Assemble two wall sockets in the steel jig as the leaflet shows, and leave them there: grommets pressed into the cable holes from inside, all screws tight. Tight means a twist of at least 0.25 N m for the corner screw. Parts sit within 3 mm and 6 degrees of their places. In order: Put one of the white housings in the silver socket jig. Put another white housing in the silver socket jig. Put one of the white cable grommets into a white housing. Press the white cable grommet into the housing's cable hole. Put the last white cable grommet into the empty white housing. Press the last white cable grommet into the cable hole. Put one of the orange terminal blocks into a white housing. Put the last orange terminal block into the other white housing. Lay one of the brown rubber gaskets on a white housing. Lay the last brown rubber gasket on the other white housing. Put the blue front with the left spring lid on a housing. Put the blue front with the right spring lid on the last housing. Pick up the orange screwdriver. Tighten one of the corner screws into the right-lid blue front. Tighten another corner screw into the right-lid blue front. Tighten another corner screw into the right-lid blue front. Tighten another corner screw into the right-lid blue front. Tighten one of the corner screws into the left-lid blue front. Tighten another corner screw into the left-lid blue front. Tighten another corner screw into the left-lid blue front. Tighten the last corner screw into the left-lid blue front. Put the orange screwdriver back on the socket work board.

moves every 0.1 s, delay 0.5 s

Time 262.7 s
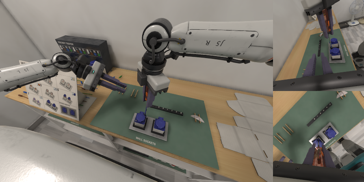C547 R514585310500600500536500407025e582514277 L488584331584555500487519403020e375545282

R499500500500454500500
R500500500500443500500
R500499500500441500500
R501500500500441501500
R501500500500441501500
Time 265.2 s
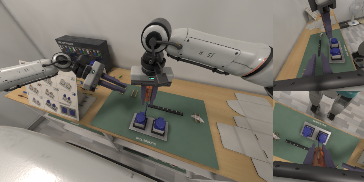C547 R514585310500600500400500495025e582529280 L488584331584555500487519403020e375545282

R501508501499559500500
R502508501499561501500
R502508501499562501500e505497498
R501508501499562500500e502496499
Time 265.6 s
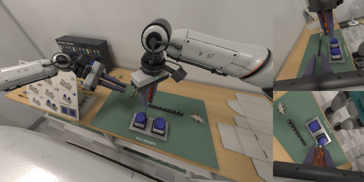C547 R514585310500600500415500447025e582530280 L488584331584555500487519403020e375545282

R501508500499562500500
R501508500499562500500
R501508500499561500500
R500508500499561500500
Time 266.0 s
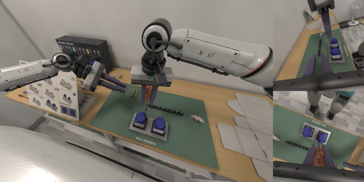C547 R514585310500600500402500521025e582529280 L488584331584555500487519403020e375545282

R500508500499562500500
R500508500499562500500
R500508500499562500500
R500507500499562500500
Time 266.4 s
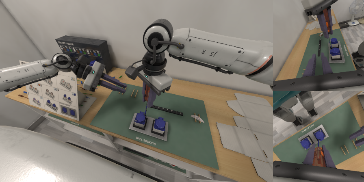C547 R514585310499600500456500590025e583526280 L488584331584555500487519403020e375545282

R500508500499562500500
R500508500499561500500
R500507500499561500500
R500508500499562500500
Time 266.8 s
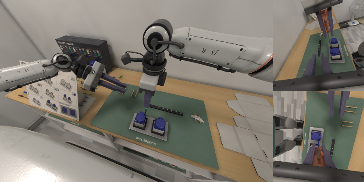C547 R514585310499600500543501590025e583524280 L488584331584555500487519403020e375545282

R500508500499562500500
R500508500499562500500
R500508500499562500500
R500508500499557500500
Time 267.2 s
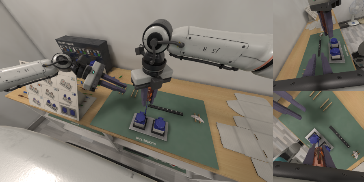C547 R514586310499600500597501523025e583522279 L488584331584555500487519403020e375545282

R500507500500536500500
R500507500500515501500
hold
hold
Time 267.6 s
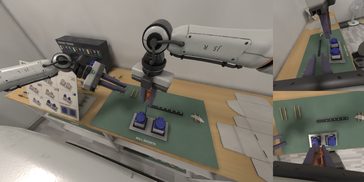C547 R514586310499600500578500438025e582519279 L488584331584555500487519403020e375545282

R499504500500501500500
R499500500500497499500
R499500500500476500500
R500500500500454500500
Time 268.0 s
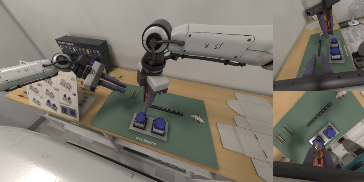C547 R514586310499600500535500406025e582517278 L488584331584555500487519403020e375545282

R500500499500443500500
R500499500500441500500
R501500500500441500500
R501500500500441501500
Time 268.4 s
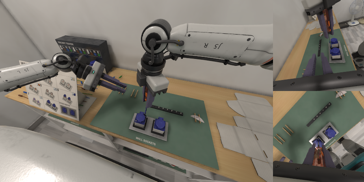C547 R514585310500600500537500407025e582517278 L488584331584555500487519403020e375545282

R500500500500440501500
R500500500500440500500
R500500500500441500500
R500500500500441500500
